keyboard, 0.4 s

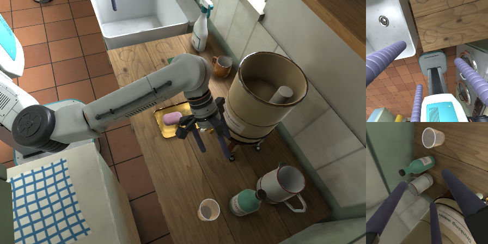R 161 591 255, 45 78 -45, -87 49 -1, 86. L -246 556 876, 0 100 0, 39 0 -92, 116. Camera 849, 8 87 49, 100 -9 0

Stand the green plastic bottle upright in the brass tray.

R> d42 r2 s50 k9 q14 l2
